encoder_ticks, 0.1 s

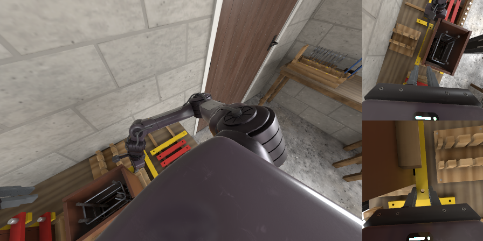R joints 47 37 -78 97 -57 -25 57, 420 -43 123, 9 33 -94, 97 -26 0, 30. L joints 125 53 -120 111 -68 27 60, 460 192 408, 0 -26 -97, -100 -1 0, 21. Torso joints 841. Base. Camera 103 -56 811, 38 -46 -80, -77 -64 0
2583,2468,1165,3148,1399,1763,2693,30,3473,2654,684,3316,1270,2350,2726,21,841,0,0,2048

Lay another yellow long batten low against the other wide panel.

2581,2465,1165,3147,1402,1763,2692,1,3472,2654,684,3315,1270,2350,2726,21,841,0,0,2048
